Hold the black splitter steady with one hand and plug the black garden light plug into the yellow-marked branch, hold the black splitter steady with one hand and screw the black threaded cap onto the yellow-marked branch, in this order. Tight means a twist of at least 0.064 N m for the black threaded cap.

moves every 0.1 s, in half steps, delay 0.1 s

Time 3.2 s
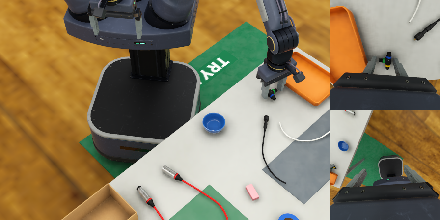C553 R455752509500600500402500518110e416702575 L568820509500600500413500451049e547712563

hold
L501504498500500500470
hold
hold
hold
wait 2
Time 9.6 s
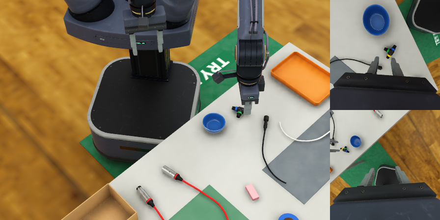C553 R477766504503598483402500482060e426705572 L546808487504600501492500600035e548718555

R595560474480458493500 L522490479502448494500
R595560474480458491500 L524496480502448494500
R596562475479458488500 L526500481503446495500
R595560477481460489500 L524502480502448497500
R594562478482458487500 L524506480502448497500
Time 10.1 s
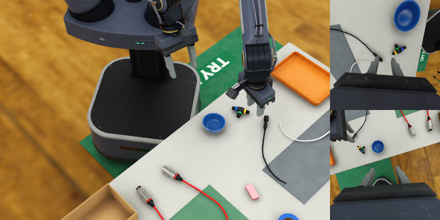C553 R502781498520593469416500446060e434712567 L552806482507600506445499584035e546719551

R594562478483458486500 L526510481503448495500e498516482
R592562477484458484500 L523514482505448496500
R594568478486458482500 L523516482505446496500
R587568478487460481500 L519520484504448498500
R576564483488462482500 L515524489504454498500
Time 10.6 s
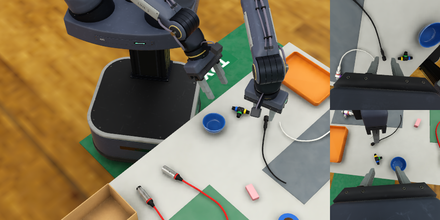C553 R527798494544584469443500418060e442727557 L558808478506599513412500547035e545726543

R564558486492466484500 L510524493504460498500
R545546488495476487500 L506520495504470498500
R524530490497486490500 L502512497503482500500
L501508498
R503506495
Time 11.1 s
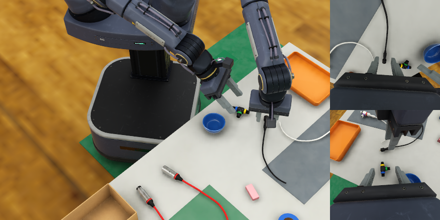C553 R538809491560577476463500407060e443743547 L559812477503598517402500520035e545731539

hold
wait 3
R503506495
R505508493
hold
hold
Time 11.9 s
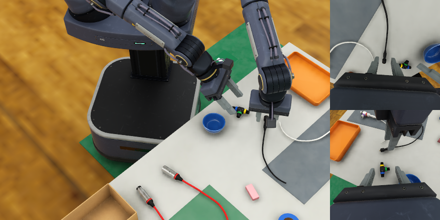C553 R539810491560576476463500407060e443744547 L559812477503598517402500521035e545731539

hold
R507508497502500501489 L502510497500500500489
R511516495 L502516497
R513524495 L502524497
R515530493499500502500 L502528497
R515530493 L502530497
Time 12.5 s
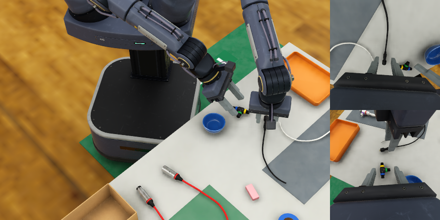C553 R540813491560577477463501407049e445747547 L559814477504598517402500521031e545732538

R512530494 L502528497
R509524494 L501524496
R505518496 L502516497
R505512496 L502510497
hold
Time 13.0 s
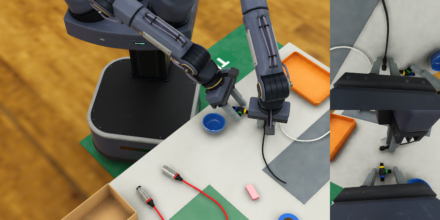C553 R542818490559577476463500407049e448752546 L559820477504599517402500521024e545734537

hold
R502504497500500500470 L501504498500500500476
hold
hold
R502502497
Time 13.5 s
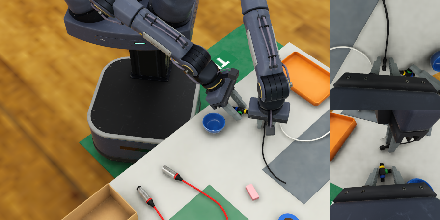C553 R543819490559577476463500407035e448753546 L559820477504599517402500521017e545734537

hold
hold
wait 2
R502488497 L502494497
R501472498501498498500 L501484498500498503500
R497454500500494493500 L499472502498492506500
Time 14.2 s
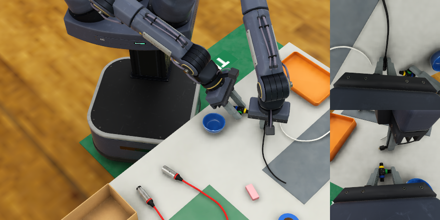C553 R542818490559577476463500407035e448752547 L560820477504599517402500521010e545734537

R493442503500488483500 L499464504496482512500
R487434505501480474500 L497462508492470521500
R480436511503472465500 L496462509489460526500
R476442513504472463500 L495462511486456527500
R471448514504474463500 L494462513483456527500
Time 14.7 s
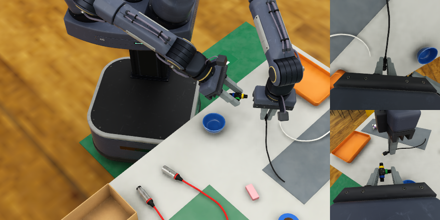C553 R539802492575565486477506403035e433747541 L558810479487599510401487500010e549729544

R476462513503478472500 L497464515481456526500
R483478507504484481500 L498464516480456525500
R492492504 L498466516478454521500
R498500499502498497500 L497466518476454520500
L497468518474456519500
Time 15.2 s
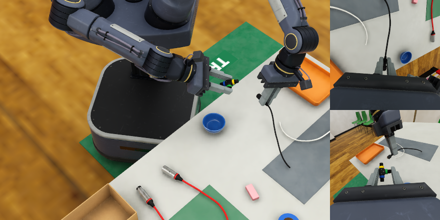C553 R533792495588547501495512401035e417753534 L557799484467592481414462465010e552717561

R502506497500500500500 L499468519474456516500
L496470519472458515500
L494470523470456511500
L491474523470456508500
L489476522471456506500
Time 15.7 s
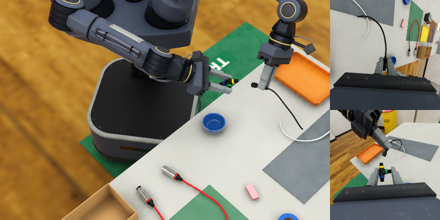C553 R533792495589546501495512401035e417754534 L555789490470578445440440447010e544704580

L487486518472460505500
L482492514473464503500
L484500508480470501500
L489504502486478500500
L494506498493488500500
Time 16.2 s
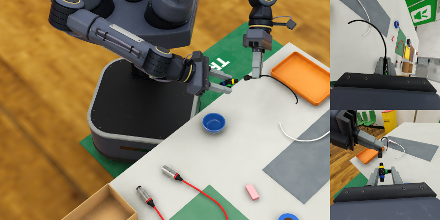C553 R533792495589546501495512401035e417754534 L551785495492561421461425446010e532697591

hold
hold
hold
hold
hold
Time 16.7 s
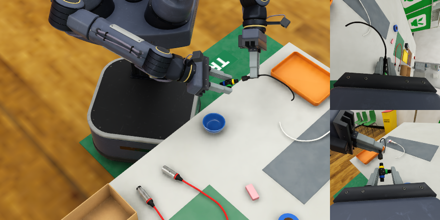C553 R533792495589547501495512401035e417754534 L550785496496558419464423447010e531696591

hold
hold
hold
hold
hold
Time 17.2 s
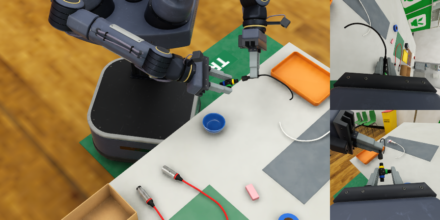C553 R533792495589547501495512401035e417754534 L550785496496558419464423447010e531696591

hold
L498508499510496500500
L497510500523490499500
L497506500525488496500
L498504499521490498500
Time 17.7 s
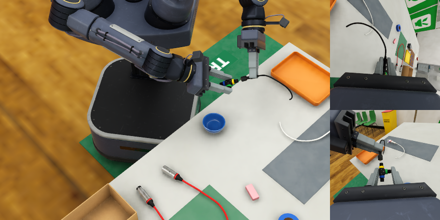C553 R533792495589547501495512401035e417754534 L549786496499564423465428440010e530696592

L501504498517492500500
L504504498510494500500
hold
hold
hold
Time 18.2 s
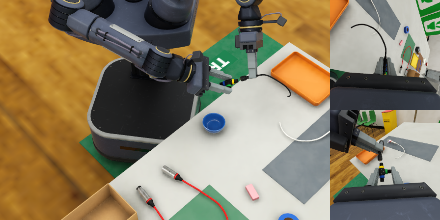C553 R533792495589547501495512401035e417754534 L549786496504573432468436430010e528695592

hold
hold
L499504494
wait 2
L499504494503500500500
L498506496
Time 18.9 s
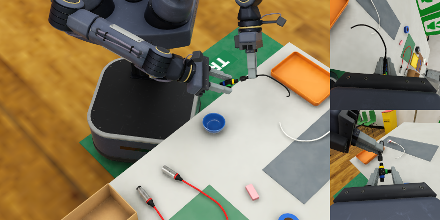C553 R533792495589547501495512401035e417754534 L549786496504573432468436430010e529696592

L497506498
L495506497
L493506495
L491508496
L489508495
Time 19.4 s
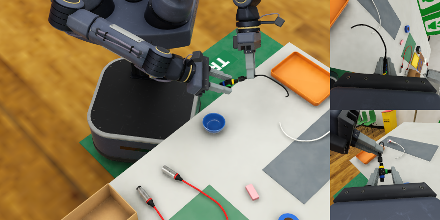C553 R533792495588547501495511401035e417754534 L548786496505573432468437429010e528695592

L489508495
R504502498
hold
hold
hold
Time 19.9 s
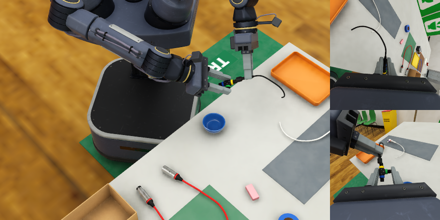C553 R532792495588547501495511401035e416754534 L546787497506573432468437429010e528695592

hold
hold
hold
hold
L502504494502500501500
L509500494501500498500
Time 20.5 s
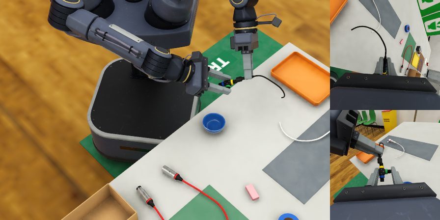C553 R532792495588547501495511401035e416754534 L546787496505573432468437429010e528695592

L516498494
L517496493
L510500493
hold
hold
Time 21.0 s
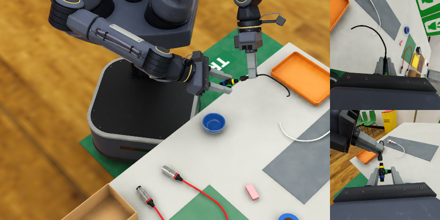C553 R533792495589546501495512401035e417754534 L549786496506573432468437429010e528695592

hold
hold
hold
hold
hold
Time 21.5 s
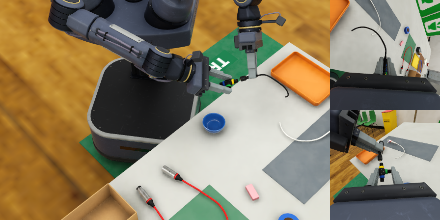C553 R533792495589546501495512401035e417754534 L549786496506573432468437429010e528695592

L497504493497500500500
L495506494496500502500
L493506495497500500500
L496506495
L493506495
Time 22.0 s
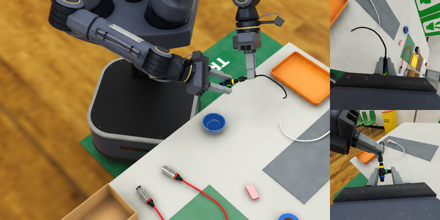C553 R533792495589547501495512401035e417754534 L548786496506572431468436431010e529696592

L491506496
L490506497
L490508497
hold
hold
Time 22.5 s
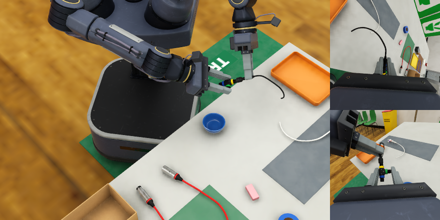C553 R532792495588547502496512401035e416754534 L546787496507571430468435431010e528695593

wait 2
L493506495506500502500
L493506495510498503500
L493508495513498502500
L493508495512498501500
hold
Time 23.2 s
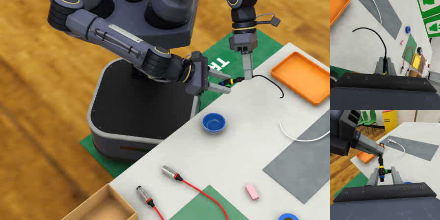C553 R532792495588547502496512401035e416754533 L546787496508575434469439427010e528695592

L493508493504500501500
hold
hold
hold
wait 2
Le480494501
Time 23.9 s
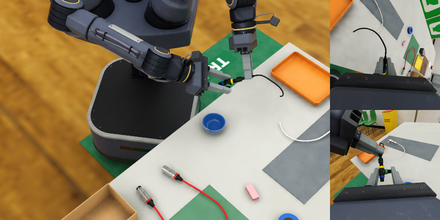C553 R532792496588547502496512401035e416754533 L546787496510576436469441425010e527695592

Le475492497
Le472492495
Le472494495
Le470494494
Le470494491
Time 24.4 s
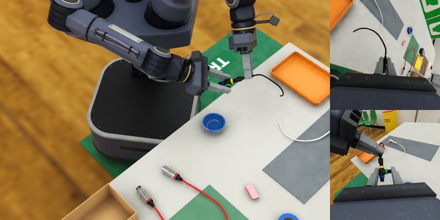C553 R532792496589546502496512401035e416754533 L546786497510576436470441425010e524694591

Le468494490
Le465494490
Le464494489
Le462494488
L496510492e458496487
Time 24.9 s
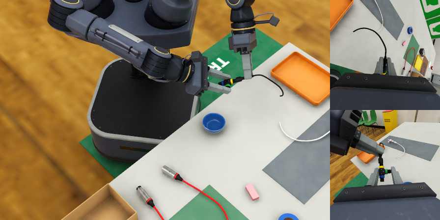C553 R532792496588547502496512401035e416754533 L546787497510576436470441425010e518693587

Le454496485
L496506492498504503500e477498501
L496504492487508505500e531500532
L495506494479512505500e563506550
L495510497482510504500
